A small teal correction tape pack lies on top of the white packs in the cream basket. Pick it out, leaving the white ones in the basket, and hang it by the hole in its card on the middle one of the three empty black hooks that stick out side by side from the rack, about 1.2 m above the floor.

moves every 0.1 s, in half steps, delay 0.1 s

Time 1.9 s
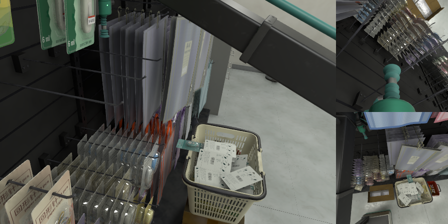C531 R463543410500600500570500428040e484503400

hold
R512500498502500505500
R529500497504498510500
R554502494509498516500
R575504491514496525500
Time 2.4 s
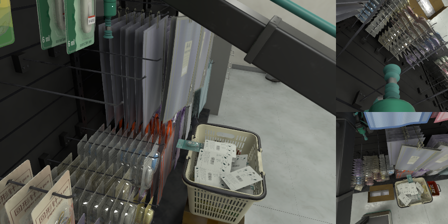C531 R469543410493600503570507429040e493504397

R594510490517496528500
R609514492519494529500
R612522495519494527500
R613528498519494527500
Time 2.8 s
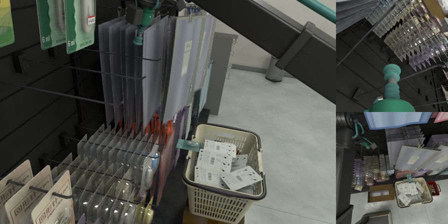C531 R493547408471594517569533435040e524510389

R610530501518494525500
R611534504520494521500
R607540506520496519500
R606546510519496516500
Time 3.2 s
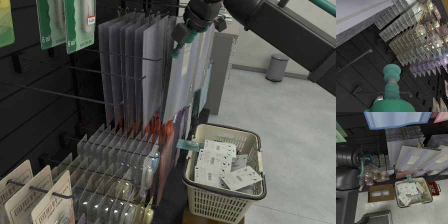C531 R513554408457586526565550443040e553521383

R605550516518494514500
R600552521519494512500
R598560524520494510500
R589564529519496507500
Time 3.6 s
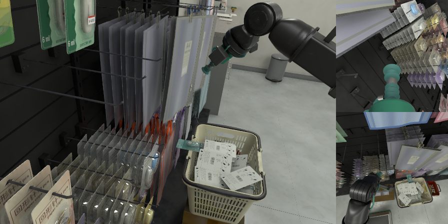C531 R535565412448578536562563453040e578536380

R581570539519496506500
R571574548520494504500
R559580556519494501500
R547584564518494499500
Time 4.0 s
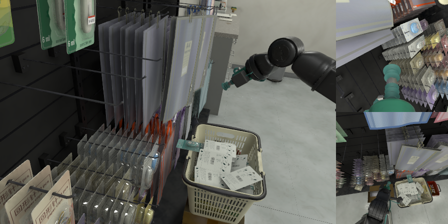C531 R551583423444570545562571466040e594553383

R533586567515494495500
R526588571514496493500
R522588574512496492500
R520586575512494492500
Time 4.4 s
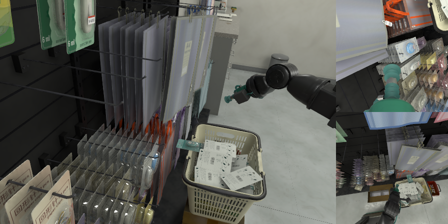C531 R556599436445568549566571475040e598568394

R517586576511494489500
R517588576507494488500
R514588577503494488500
R514586577499492487500
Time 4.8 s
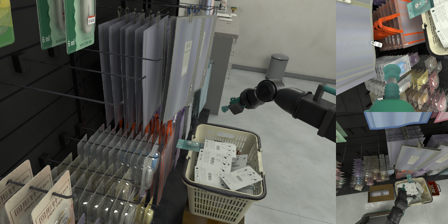C531 R560620454448570549573566482040e599583408

R511584575494492487500
R509586575490492487500
R503588572486490486500
R496590569483490484500
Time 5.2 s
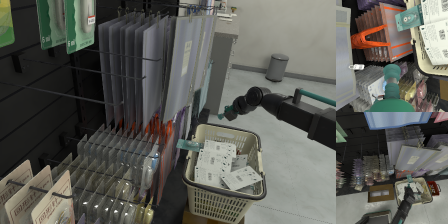C531 R561636468452577542579559483040e597596427

R485592565480490485500
R477594558476490484500
R472592549474490485500
R467584539476490486500
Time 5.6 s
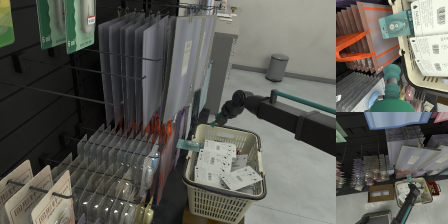C531 R557655480458588525586547480040e589609447

R470564527480492490500
R475550518486496492500
R484530509491498494500
R492512503
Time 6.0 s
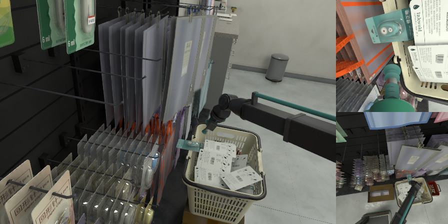C531 R551667485463592513590539479040e582617457

hold
hold
hold
R499502502
R494510509498500495500
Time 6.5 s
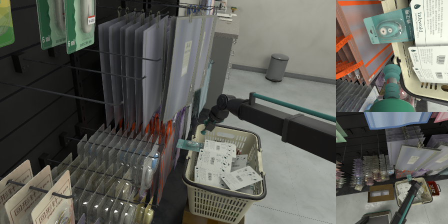C531 R551667485464592513590538479040e581617458

R487522516496500488500
R478536528494500483500
R476548533491500479500
R475554535492500477500
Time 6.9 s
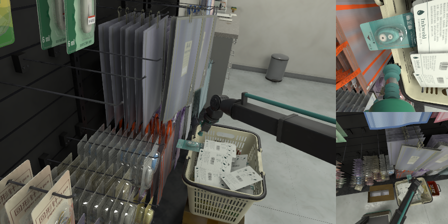C531 R548674490474596509594527478040e573622465

R477554530493500480500
R482550523495500485500
R487544516496498490460
R492534510
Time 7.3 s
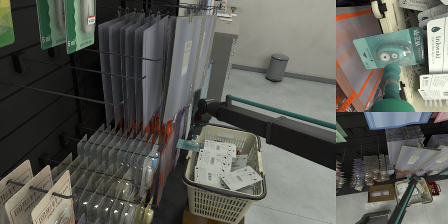C531 R543685495486599504596515478040e564630473

R496526505499500497500
R499520502
R499514502
R500510500
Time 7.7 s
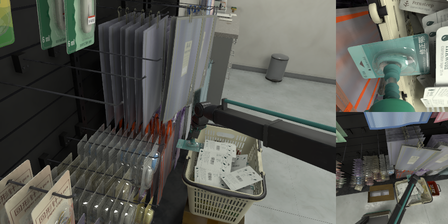C531 R543689496486599504596514477000e563635474

R500508500
hold
hold
hold
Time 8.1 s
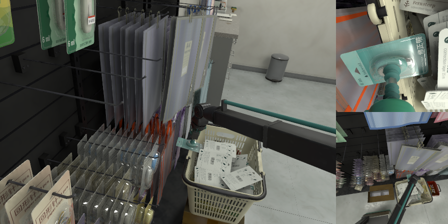C531 R543690496486599504596514477000e563635474

hold
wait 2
R500498500
R500488500
R500472500
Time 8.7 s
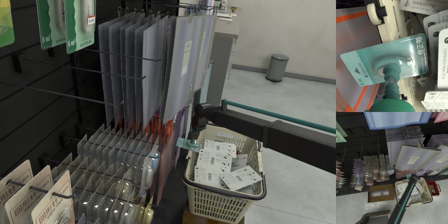C531 R543689496486599504596514477000e563635474

R501452498501500503500
R503436497501500507500
R511424489505500515500
R521414480510502523500
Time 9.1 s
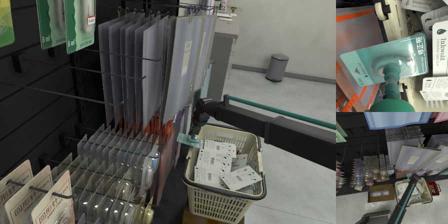C531 R543679495483598505596518477000e566624472

R534416464514502529500
R542420450515502532500
R546422439515502532500
R546424434515502532500
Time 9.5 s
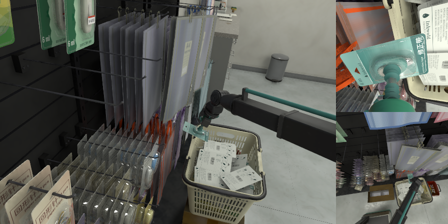C531 R552659485460590516588542479000e583611456

R538426431514502529500
R530424426513502527500
R520424424511502522500
R512424423510500519500
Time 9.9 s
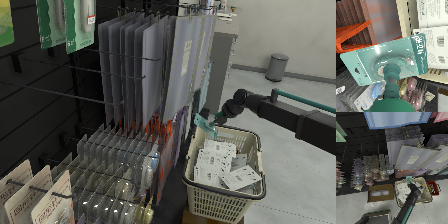C531 R558644470445579525578560483000e597602436

R501422423506500517500
R495420422504500517500
R487424424503500514500
R482422422503500514500
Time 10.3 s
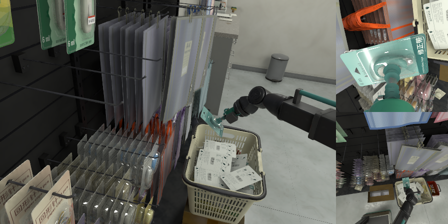C531 R558629456437572528572568485000e601591419

R477424424501500513500
R474424425501498513500
R472424424501498513500
R470426423499498513500
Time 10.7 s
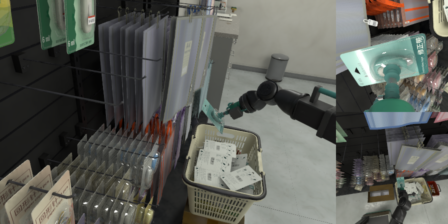C531 R553613440430566529565575486000e601580404

R468426425498498514500
R465426426498498514500
R463428425498498514500
R461428426498498514500
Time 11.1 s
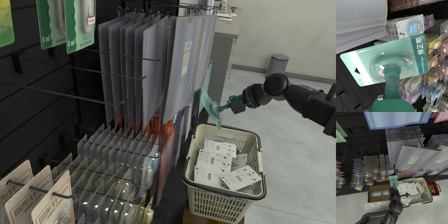C531 R545596422423558527557581486000e598570390

R459428425498498514500
R456430426498496514500
R452432427500496517500
R447432427500498517500
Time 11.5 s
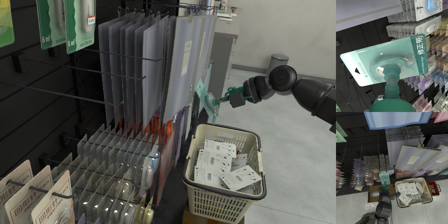C531 R536581407417550525548587486000e594561378

R442436429500498517500
R439444432501498520500
R437454442501498520500
R438464449501498518500
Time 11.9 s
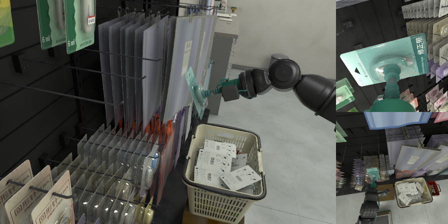C531 R524569393411539525536592487000e586556367

R448476464503498514500
R460486475503498510500
R477494487
R491498496499500502500
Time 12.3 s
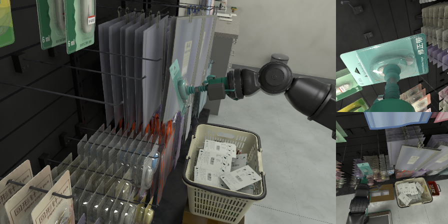C531 R515566387408532524530595489000e580556362

hold
hold
R493502497
R485504494
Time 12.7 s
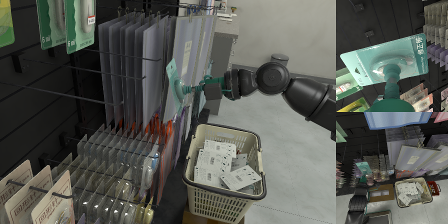C531 R515565387408531524529595489000e579556362

R478504491
R472506489
R470508490
R469508492
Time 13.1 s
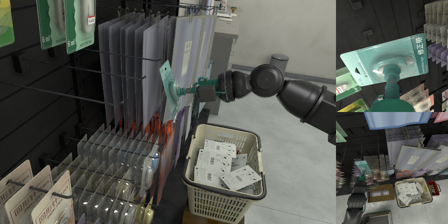C531 R510567385408532524530595489000e574557361

R473508493502498501500
R476510495
R481510499
R484508502
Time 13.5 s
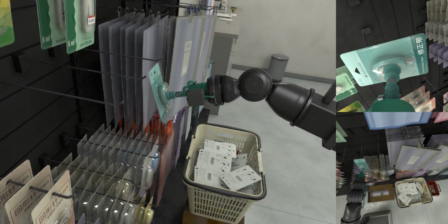C531 R504569384408531524529595490000e570558361

R488508504
R488508502
R490506503
R490506503
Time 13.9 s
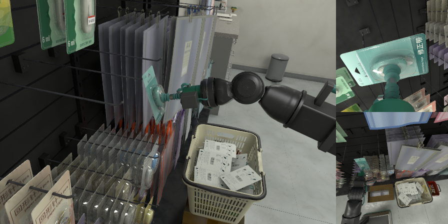C531 R501570384408531524529595490000e567560361

R492506503
R493506501
R493504501
R493504501
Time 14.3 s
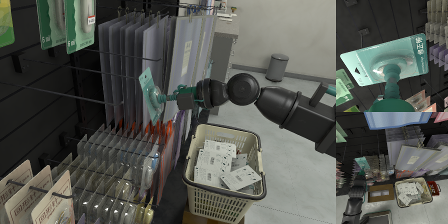C531 R500572385408531524529595490000e566561362

hold
hold
hold
R496504500
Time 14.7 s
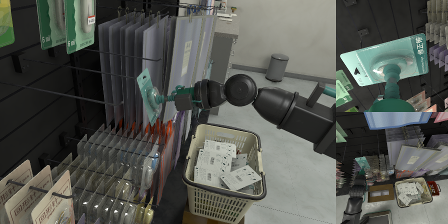C531 R499572385408531524529595490000e565561362

R491508501497500501500
R488510504499500504500
R485510505501500507500
R480508507504500512500
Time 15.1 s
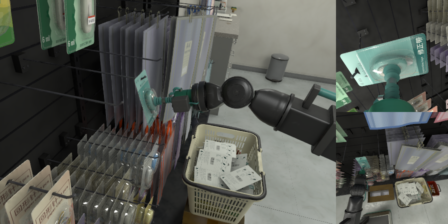C531 R496574386407528524526596490000e563563362

R472506506504500517500
R467504506504500517500
R465504507506500517500
R468504509504500517500
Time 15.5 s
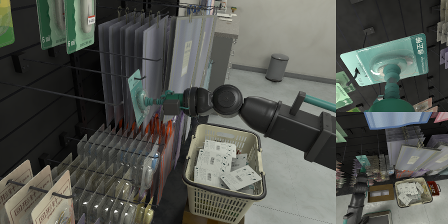C531 R489575387404515525514599493000e558569364

R473504509503500514500
R476502506504500512500
R478502506504500512500
R481502505503500510500
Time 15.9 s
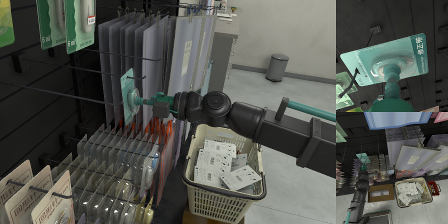C531 R485576388403507525506600495000e554574365

R483500506503500510500
R483500504501500507500
R483502506501500507500
R483502504501500507500
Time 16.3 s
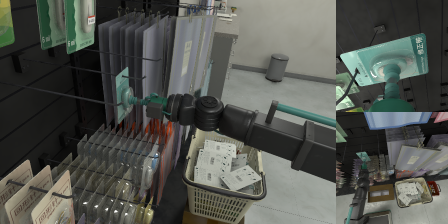C531 R481576389403501525500600496000e550576366

R483502504503500508500
R483500504503500508500
R483500504501500507500
R483500504501500507500
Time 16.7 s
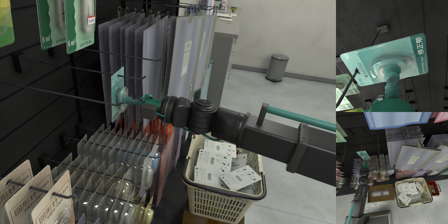C531 R478576390403495525494600498000e547579367

R483502504501500509500
R481502505503500510500
R481502505503500508500
R485502505502500505500
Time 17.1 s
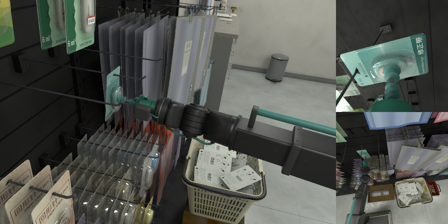C531 R474577391404489525488599500000e543582368

R490502503500500504500
hold
hold
hold
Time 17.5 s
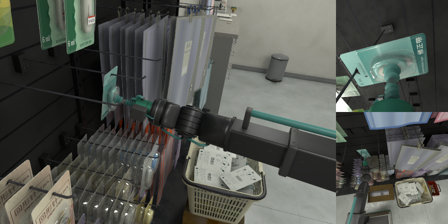C531 R473577392404487525486599500000e541583369

R500502500500500500530
hold
hold
hold
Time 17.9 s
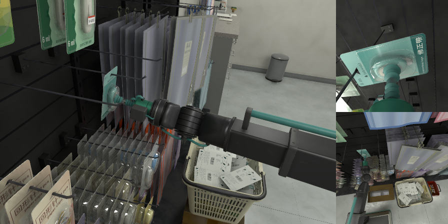C531 R472577392404487525486599500040e541583369

hold
R500498500
hold
hold
hold
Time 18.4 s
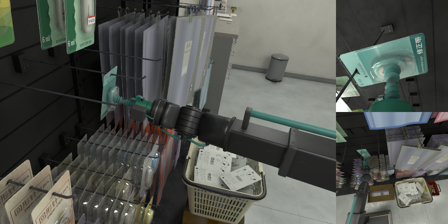C531 R472577392404487525486599500040e541583369

hold
R502500501
R510500497
R519500495
R536500491499500497500
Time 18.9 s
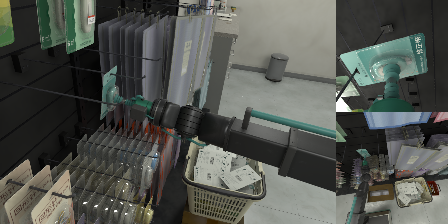C531 R474577391404487525486599500040e543583368

R550500488498500495500
R562498484497500490500
R569498483497500486500
R569498483497500486500
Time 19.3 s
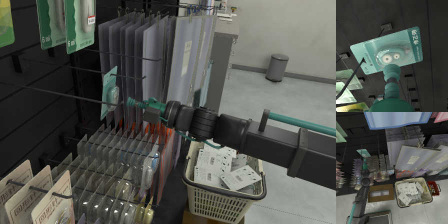C531 R484577389403492525491600499040e555580365

R558500484497500486500
R544500487495500485500
R539500490495500485500
R540500490496500483500
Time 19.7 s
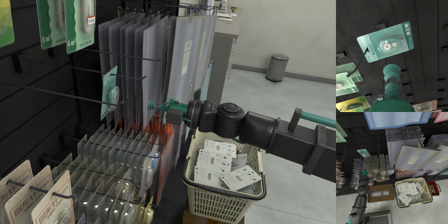C531 R497577385403504525503600495040e566575361

R544500487495500481500
R548500487494500478500
R550500488494500476500
R545500490494500476500
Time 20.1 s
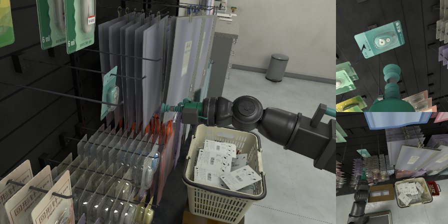C531 R505577383405518524516598492040e574569359

R538500492494502476500
R531500493495502481500
R522500494497500486500
R510500497
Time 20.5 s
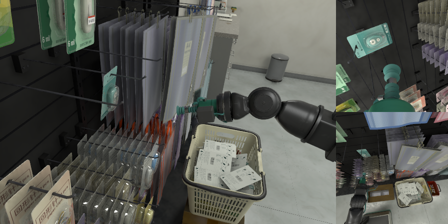C531 R513577381409533524531595488040e579564357

R503500499499500497500
hold
hold
hold
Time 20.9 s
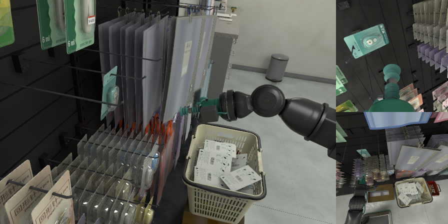C531 R513577381409535524533594488040e579564357

hold
hold
hold
hold
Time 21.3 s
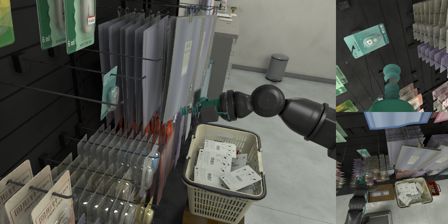C531 R513577381409535524533594488040e579564357

hold
hold
hold
hold
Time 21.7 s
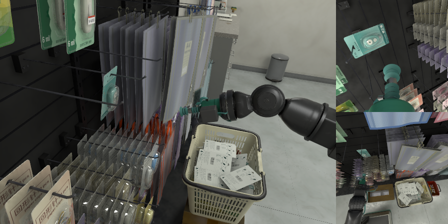C531 R513577381409535524533594488040e579564357

done
